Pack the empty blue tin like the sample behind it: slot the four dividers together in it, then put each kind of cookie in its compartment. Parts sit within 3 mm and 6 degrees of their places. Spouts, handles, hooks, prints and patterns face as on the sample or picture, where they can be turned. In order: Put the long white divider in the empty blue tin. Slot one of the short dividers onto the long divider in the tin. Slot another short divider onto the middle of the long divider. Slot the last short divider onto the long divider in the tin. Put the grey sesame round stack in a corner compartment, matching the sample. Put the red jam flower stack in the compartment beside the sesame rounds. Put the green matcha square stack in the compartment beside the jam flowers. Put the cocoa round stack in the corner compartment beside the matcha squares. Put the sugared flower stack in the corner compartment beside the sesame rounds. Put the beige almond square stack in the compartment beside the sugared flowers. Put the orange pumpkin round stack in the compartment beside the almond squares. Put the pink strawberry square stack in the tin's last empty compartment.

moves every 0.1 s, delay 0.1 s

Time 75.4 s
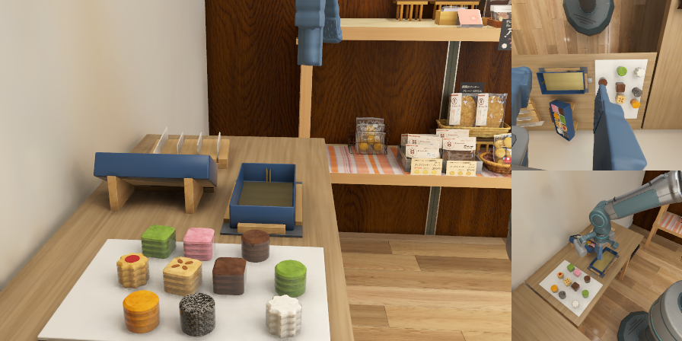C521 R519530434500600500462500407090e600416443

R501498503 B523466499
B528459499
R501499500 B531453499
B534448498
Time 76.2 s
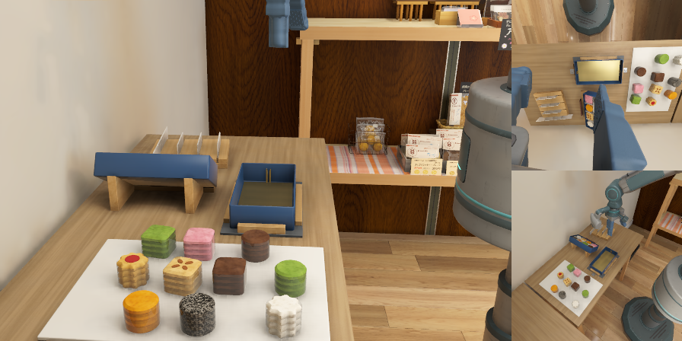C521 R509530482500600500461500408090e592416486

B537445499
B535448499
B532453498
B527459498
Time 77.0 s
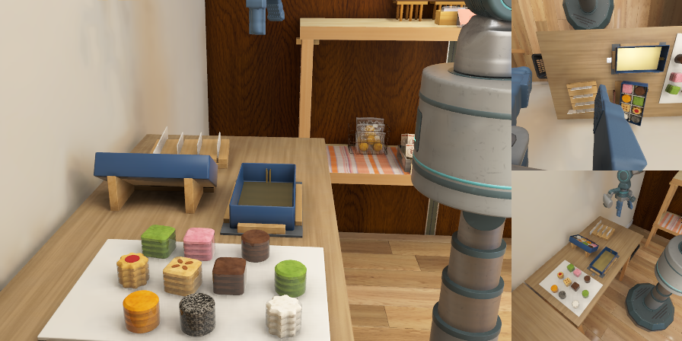C521 R501530526500600499461499408090e583416532

hold
hold
hold
hold
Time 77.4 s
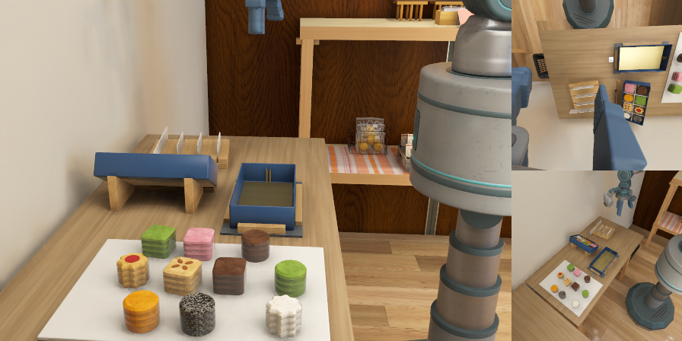C521 R501529527500600500461500408090e583416535

hold
hold
hold
R498502498501498501500
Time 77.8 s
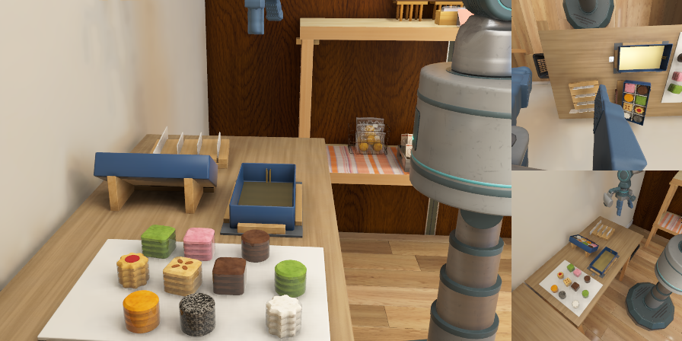C521 R501530528500600500461500408090e582416535

R494506495502496502500
R488513491504493504500
R483518488506491506500
R477522485507488508500
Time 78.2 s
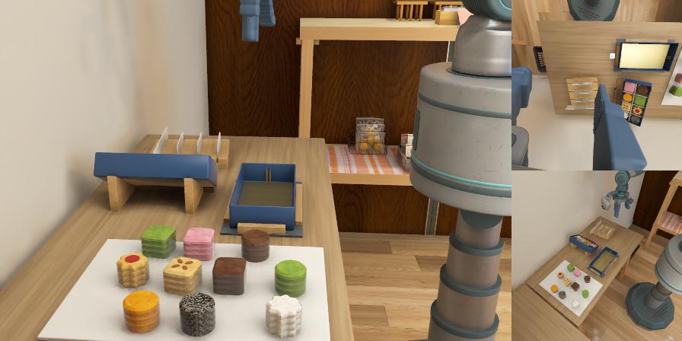C521 R497534525496600504468502405090e580417533

R474524483508486509500
R472525483507486510500
R472525484506486510500
R472524487505485511500
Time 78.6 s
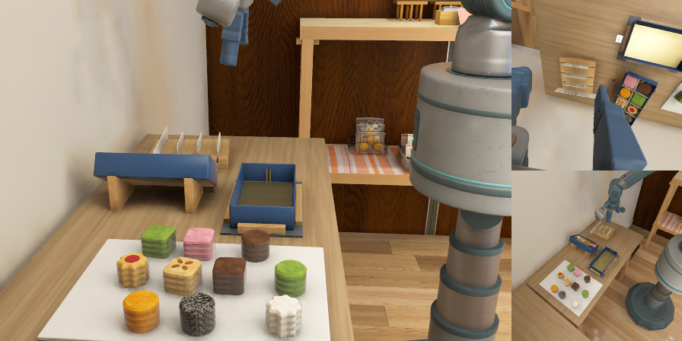C521 R485545518482598513486510402090e571423527

R472523488504484511500
R472521489503484511500
R472520490502484512500
R473519492500484512500
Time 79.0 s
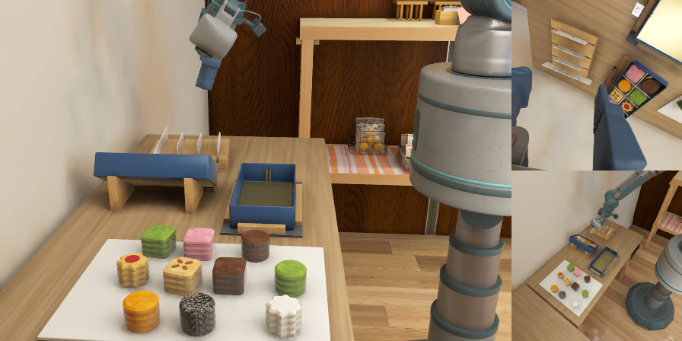C521 R472555513465593513506516402090e563429522

R474518495499484511460
R474517499498484510460
R475516501496484509460
R478514504495483509460
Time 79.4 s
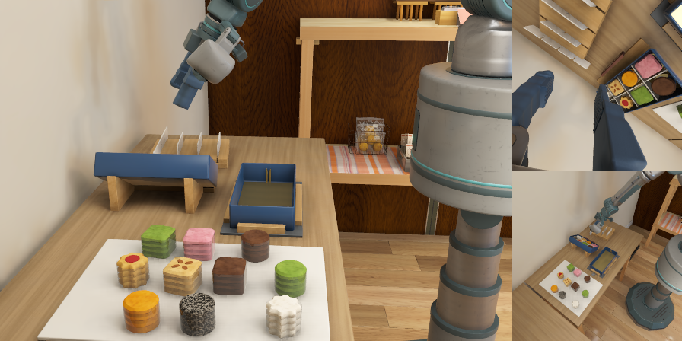C521 R461564511451587502527517405053e556436523

R479511508494483509468
R482508511492484508500
R484507513491484506500
R488506516491484505500
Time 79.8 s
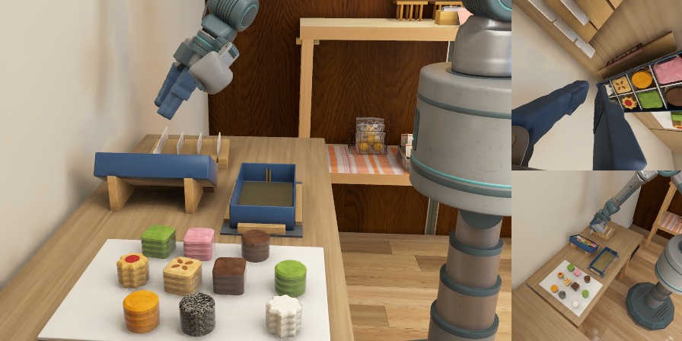C521 R452569514443580481547513413015e549442530

R490505518492484505500
R493503520492483504500
R494502522492483503500
R496501524492483502500
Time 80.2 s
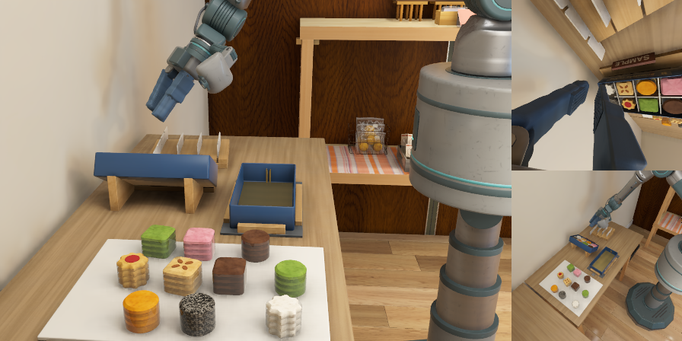C521 R447571521446573458567507426015e544449543

R498501525493482502500
R499501526495482501500
R500502526496482500500
R501504526498482500500
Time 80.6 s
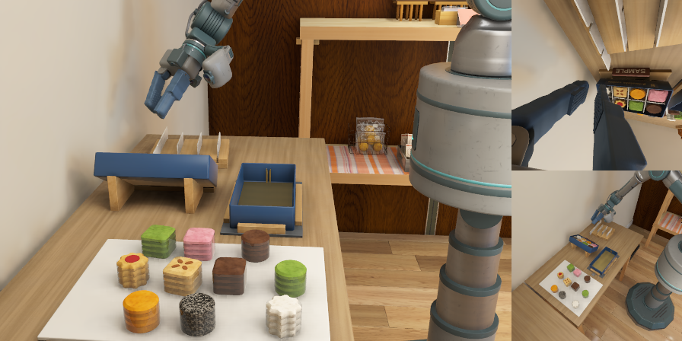C521 R446572532458568439584503446015e539459556

R502506526499482500500
R502507524501482499500
R501509522503482499500
R500510518505482499500
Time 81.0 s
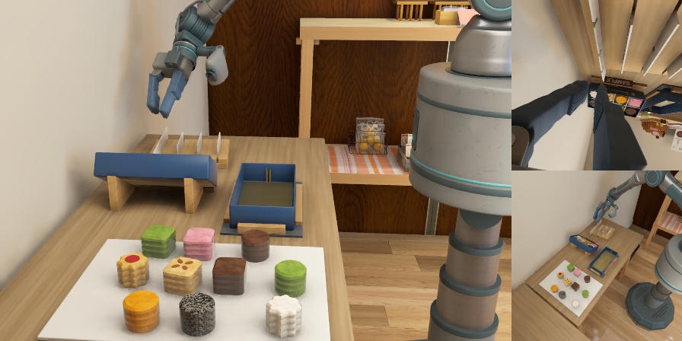C521 R447576543477568430595501470015e535472566

R500511516507483498500
R500510512507485498500
R500509508507488499500
R500506504505491500500
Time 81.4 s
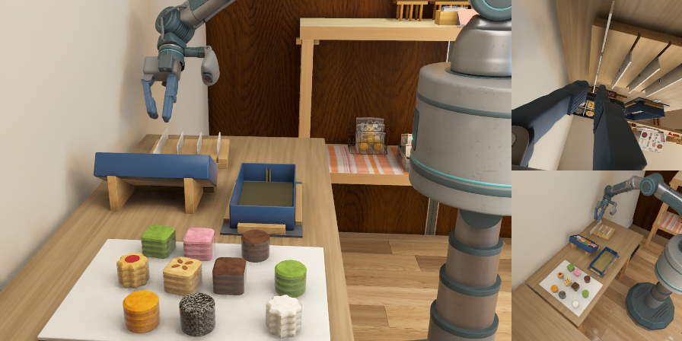C521 R446581549496575434600500494015e531488568

R500502502503495500500
R501500501502498500500
R501500500
R501499499
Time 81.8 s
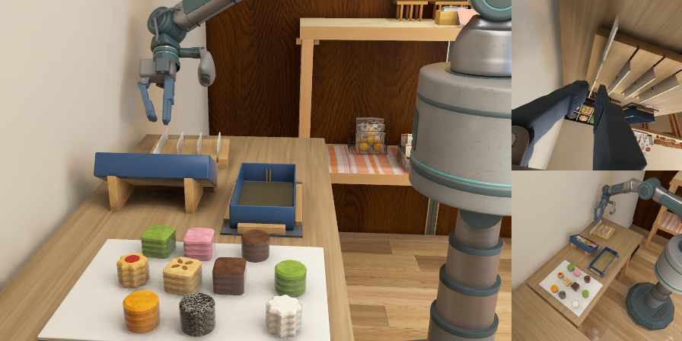C521 R446582550501578437600500501015e530494567

hold
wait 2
R502498500
R503497500
R504496500
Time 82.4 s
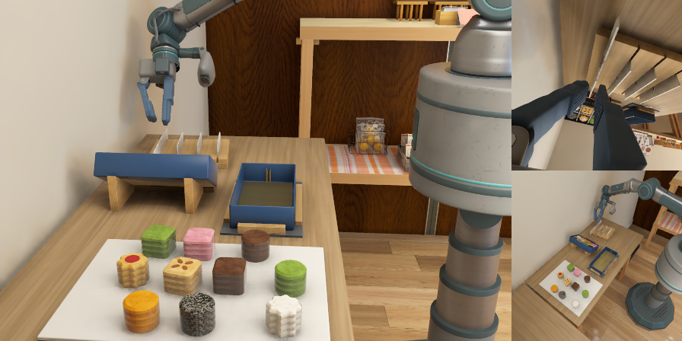C521 R446583550501578437600500501015e530495567

hold
hold
hold
R502503500499499500500
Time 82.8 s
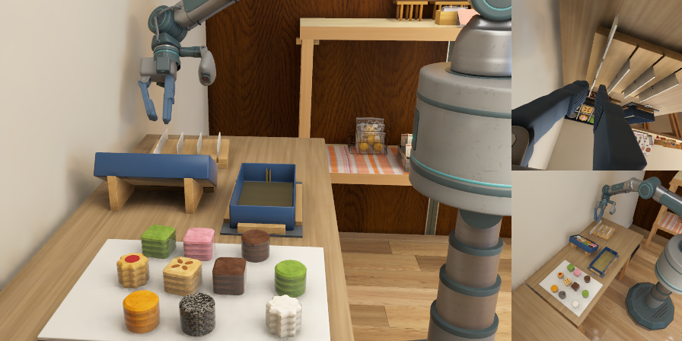C521 R446582550501578437600500501015e530493567

R501507500498499500500
R501512500497499500500
R500515500
R501517500498500501500
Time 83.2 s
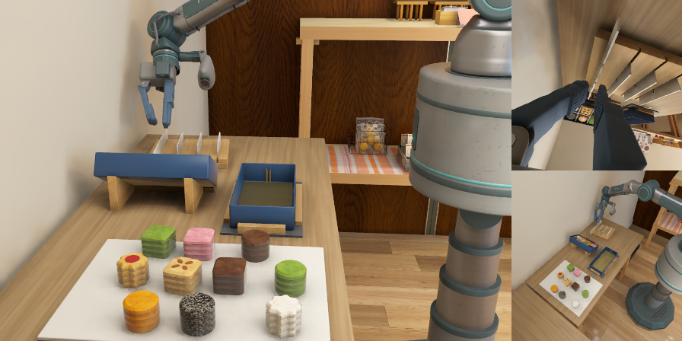C521 R446585550502576435600500502015e530499568

R500515499499500501500
R501512500
R501508500
R502504500
